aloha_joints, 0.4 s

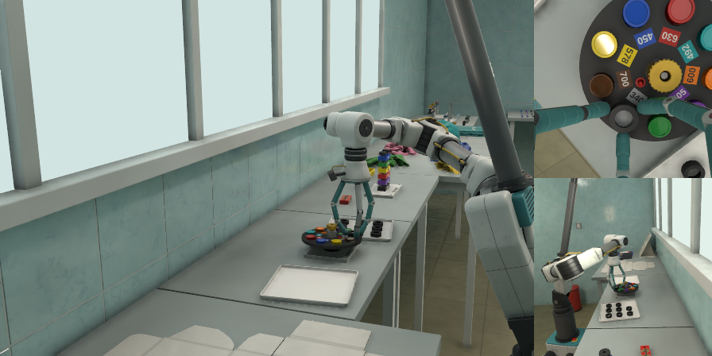R joints 128 45 -88 111 -72 99 -56, 497 -117 880, 0 0 -100, 56 -83 0, 33, tips 0 -23 199, 21 12 199, -18 11 199. Torso joints 129. Base. Camera -80 1295 1361, 51 -84 -21, -86 -51 -2
[2.229, 0.784, -1.542, 1.943, -1.259, 1.727, -0.975, 0.19, 0.000, -0.023, 0.199, 0.021, 0.012, 0.199, -0.018, 0.011, 0.199, 0.129, 0.000, 0.000, 0.000]

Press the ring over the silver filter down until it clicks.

[2.244, 0.776, -1.529, 1.924, -1.241, 1.748, -0.979, 0.14, 0.000, -0.016, 0.199, 0.014, 0.008, 0.199, -0.016, 0.009, 0.199, 0.129, 0.000, 0.000, 0.000]
